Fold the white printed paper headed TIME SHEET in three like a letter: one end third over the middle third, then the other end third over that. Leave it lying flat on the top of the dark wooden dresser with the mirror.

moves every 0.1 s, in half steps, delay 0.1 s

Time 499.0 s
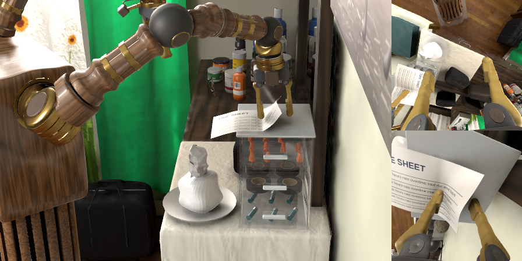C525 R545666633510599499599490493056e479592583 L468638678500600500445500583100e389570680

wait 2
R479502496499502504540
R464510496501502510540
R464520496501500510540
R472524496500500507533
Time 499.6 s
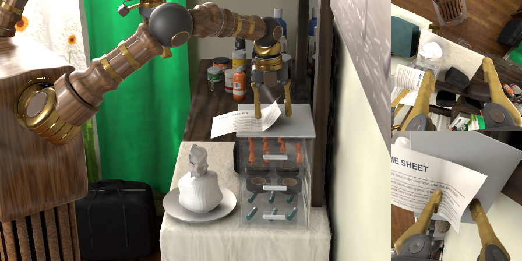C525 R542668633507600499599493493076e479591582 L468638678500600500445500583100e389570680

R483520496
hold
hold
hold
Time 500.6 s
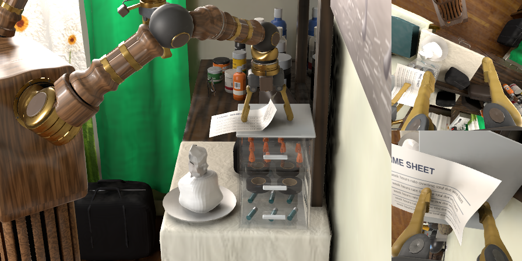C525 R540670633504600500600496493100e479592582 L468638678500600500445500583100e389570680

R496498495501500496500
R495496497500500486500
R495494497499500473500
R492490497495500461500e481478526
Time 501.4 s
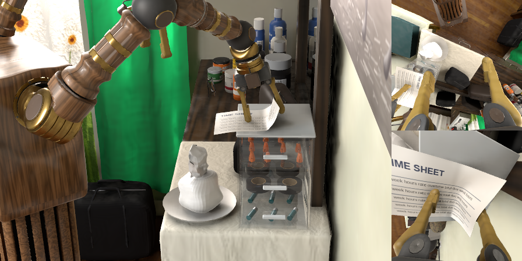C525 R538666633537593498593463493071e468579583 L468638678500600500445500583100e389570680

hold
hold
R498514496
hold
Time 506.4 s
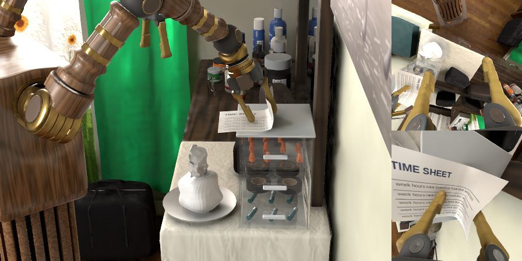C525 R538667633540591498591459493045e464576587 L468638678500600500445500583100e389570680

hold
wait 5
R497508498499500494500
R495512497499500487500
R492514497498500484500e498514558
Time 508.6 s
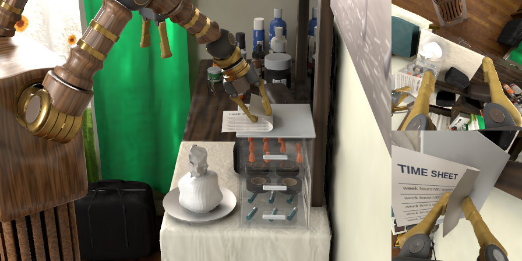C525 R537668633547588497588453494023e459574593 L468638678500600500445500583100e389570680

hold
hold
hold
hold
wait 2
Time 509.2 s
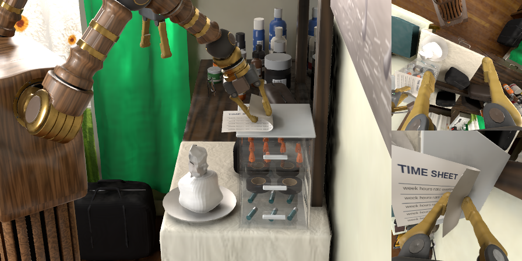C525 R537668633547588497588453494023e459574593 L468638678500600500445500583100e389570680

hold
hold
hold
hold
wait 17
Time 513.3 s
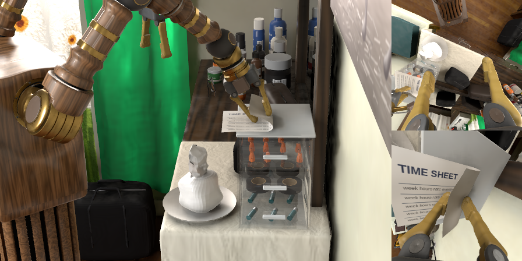C525 R537668633546589497589454494023e460575592 L468638678500600500445500583100e389570680

R484512499502500540500
R481512497504500545500
R478512497503500547500
R476512496504500545500
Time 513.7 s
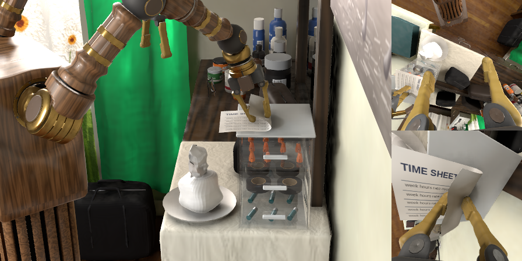C525 R535669633526597498596474493023e469580585 L468638678500600500445500583100e389570680

R479512496502500540500
R480510494503500535500
R483510496502500530500
R488508497501500527500
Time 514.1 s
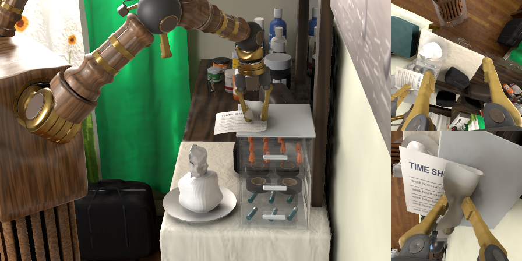C525 R532670633502600500600498493023e475586583 L468638678500600500445500583100e389570680

hold
R493508496
hold
hold
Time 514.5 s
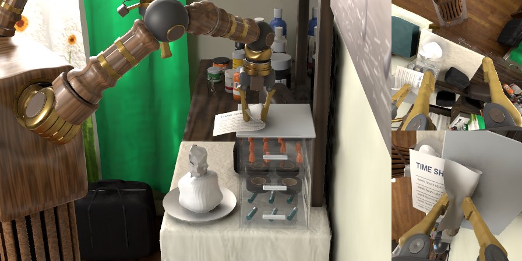C525 R532670633495600501600505493024e477589583 L468638678500600500445500583100e389570680

R493488496501500503520
R493464496
R495430497499496502500e511520524
R496408495500486500500
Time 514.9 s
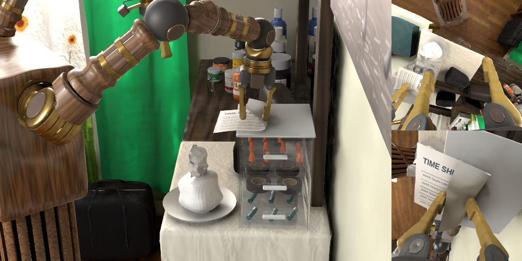C525 R532663634494600500600506494044e476588582 L468638678500600500445500583100e389570680

R502416494498456496500
R507442493497422493500
R512470493495398489500
R513484494495388489500
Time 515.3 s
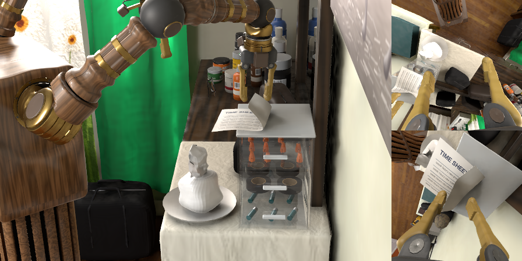C525 R534654633498600497593503537044e475586581 L468638678500600500445500583100e389570680

R514488493495386489500e528538523
R514490493495386489500e530540517
R515494495495386489500e529540514
R515496495495388489500e527538513
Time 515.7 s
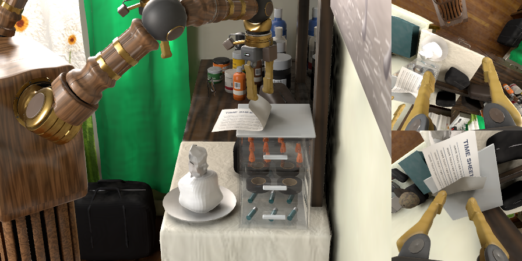C525 R536653633506600496558500582044e476587578 L468638678500600500445500583100e389570680

R512496496497400491500
R509494497497418491500
R505494496499448494500
R499496497
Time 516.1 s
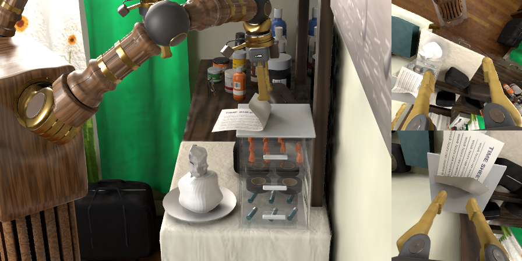C525 R539652633512599499511500599044e478589574 L468638678500600500445500583100e389570680

hold
hold
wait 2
R497518498501508503466
R498538499500514507500
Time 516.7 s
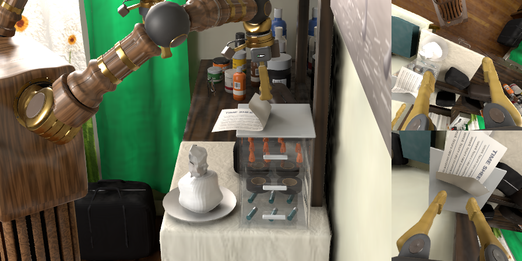C525 R539653633512599499508500600042e478589574 L468638678500600500445500583100e389570680

R500558500501522510500
R500566500501524513500
R498568499501520510500
R497564498497512508500
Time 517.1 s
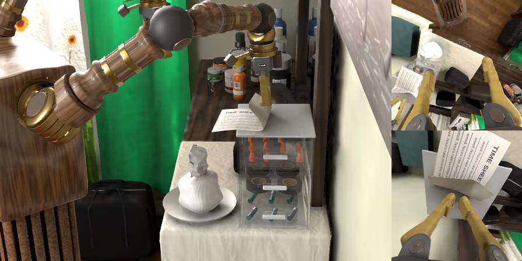C525 R540662634506600499519500598009e481593578 L468638678500600500445500583100e389570680

R495552497
R495540497496502502500e526554544
R495524497497492501500
R496510495498484499500
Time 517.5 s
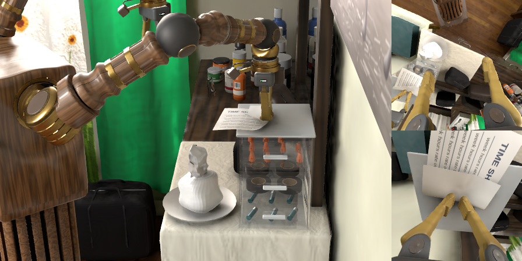C525 R540670634503600497522502597009e483597579 L468638678500600500445500583100e389570680

R497506493498476499500
R497506493498476499500
R496506495498482499500
hold
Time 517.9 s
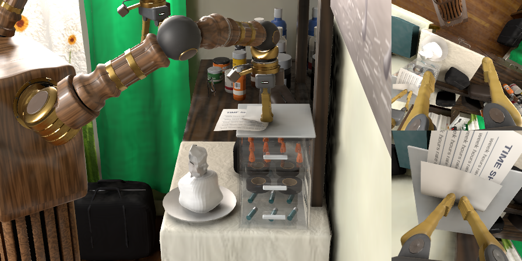C525 R540670634504600497509502600009e483597578 L468638678500600500445500583100e389570680

hold
R494506494499498502500
hold
hold
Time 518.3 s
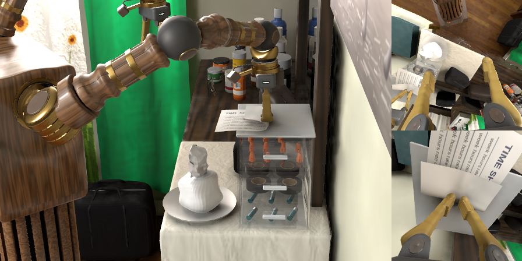C525 R540670634504600498507502600009e484597578 L468638678500600500445500583100e389570680

hold
R494506494498500499540
R494504494498500499540
R496504495498500499540
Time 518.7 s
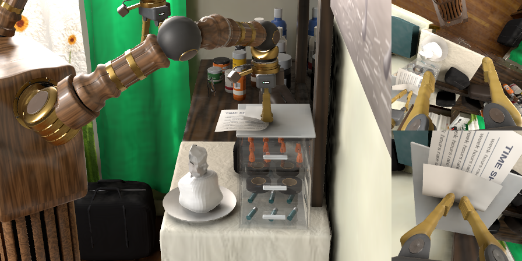C525 R540670634504600498507502600027e483597578 L468638678500600500445500583100e389570680

R498508496499500502528
R498510496503500499500
R496510495507500500500
R496508495
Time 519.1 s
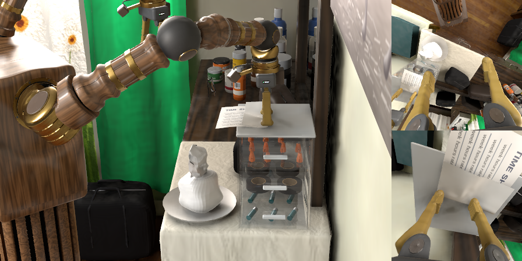C525 R540670634504600501507499600054e483597577 L468638678500600500445500583100e389570680

hold
hold
R496510495503500499540
R497512493503500499540
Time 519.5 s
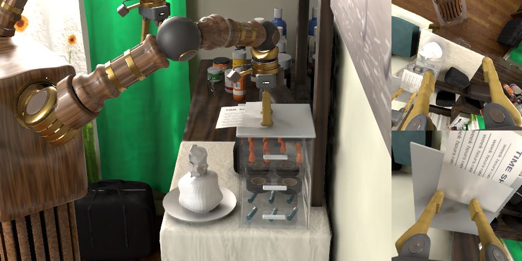C525 R540670634504600501507499600058e483597576 L468638678500600500445500583100e389570680

R497512493503500499540
R497512493500500500526
hold
R496504495
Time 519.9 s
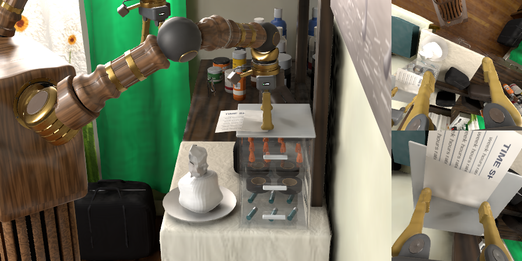C525 R540670634504600501507499600100e484597577 L468638678500600500445500583100e389570680

R496494495
R496478495
R494458494500500500500
R493440496
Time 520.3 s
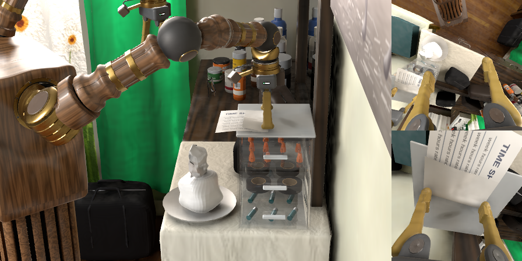C525 R540668634504600501507499600100e483597576 L468638678500600500445500583100e389570680

R492438497
R495448497498500499500
R496466495
hold
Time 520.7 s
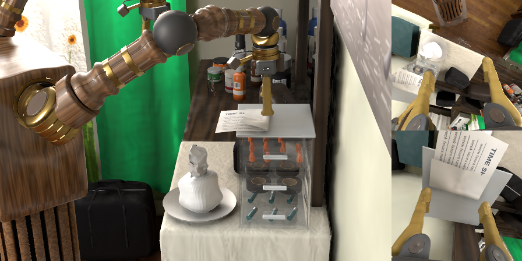C525 R540659634504600500507500600100e481594577 L468638678500600500445500583100e389570680

hold
hold
R495498497
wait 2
R481500497493480496460
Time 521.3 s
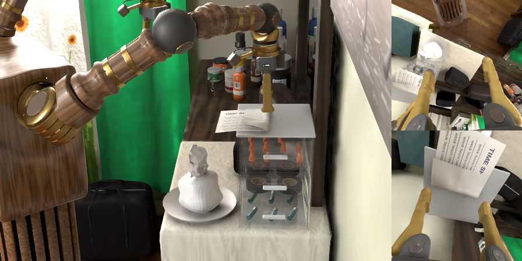C525 R540659634504600500507500600100e481593577 L468638678500600500445500583100e389570680

R465502499485460490460e505512529
R448504499478436483460
R437504501473424480465
R432506501471416479500
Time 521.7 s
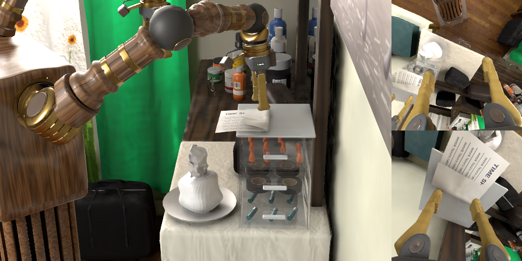C525 R532660635515598491472513595046e478589576 L468638678500600500445500583100e389570680

R431506503471414479500
R431506503471412479500e486484522
R430506504468412479500e487488520
R430506504468412479500e490488519
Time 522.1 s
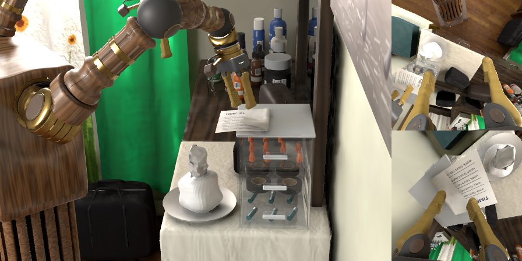C525 R523661635531594487436531571046e473583574 L468638678500600500445500583100e389570680

R430506504469414477500e488488521
R433512507468416472500e483484530
R438522507468424462500e480484549
R455542504469446446500e477490597
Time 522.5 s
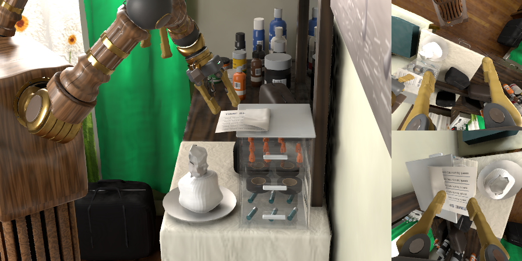C525 R512663636552585490419553526046e467578575 L468638678500600500445500583100e389570680

R480558501473468432500e483508642
R521558497484484434500
R558546495492492447500
R572530492498496467500
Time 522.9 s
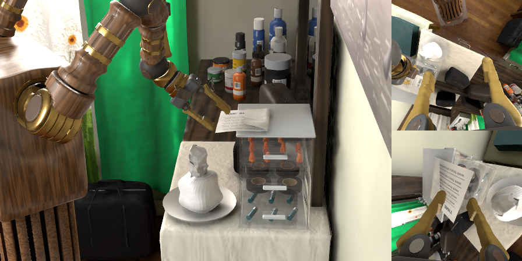C525 R513672637580559490441581507046e464578594 L468638678500600500445500583100e389570680

R564518490499498483500
R538508489
hold
R502500497
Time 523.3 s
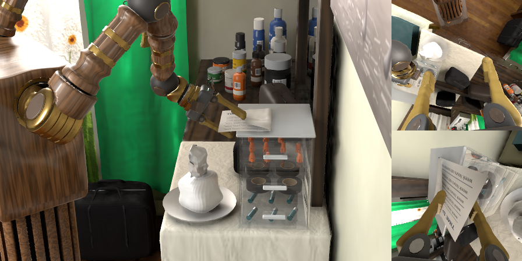C525 R522675635584553490448585506046e467582597 L468638678500600500445500583100e389570680

hold
hold
R497498498
R497498498500500500486
hold
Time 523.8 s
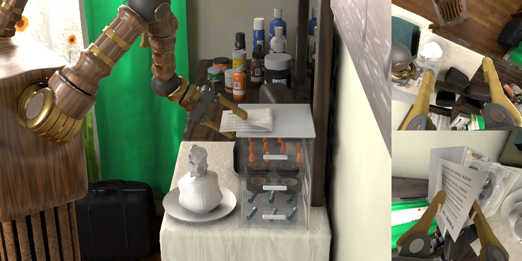C525 R522675635584553491448585506046e467582597 L468638678500600500445500583100e389570680

hold
hold
R494502498502502508500
R492500497503502524500
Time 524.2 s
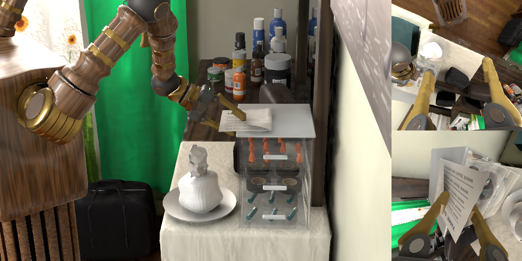C525 R523674635585552491448585506033e467582596 L468638678500600500445500583100e389570680

R489498498505502544500
R485496497506500564500e532510423
R484492499510500576500e547526411
R486490500512498584500e560546413
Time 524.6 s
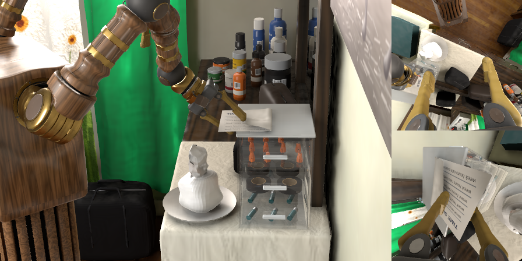C525 R521674635565575491425566509033e469580583 L468638678500600500445500583100e389570680

R487488501513498585497e571568429
R493488500512498587496e575586451
R499490497512498584500
R511490495510500579500
